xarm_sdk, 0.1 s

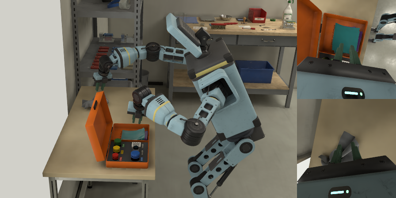R 732 -228 72, 24 -22 -95, -81 -58 -8, 28. L 464 295 123, 13 -42 -90, -99 0 -14, 20. Base. Camera 379 2057 1052, 1 -91 -41, -100 -3 3
right.set_servo_cartesian([732.1, -228.4, 72.4, -175.4, -18.5, -56.2])
right.set_gripper_position(216)
left.set_servo_cartesian([463.7, 295.0, 123.5, -171.1, -24.3, -93.5])
left.set_gripper_position(155)
base.move(0.0, 0.0, 0.0)

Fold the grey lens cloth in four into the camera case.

right.set_servo_cartesian([745.7, -240.5, 62.0, -178.3, -24.0, -50.6])
base.move(0.1, 0.2, 0.0)
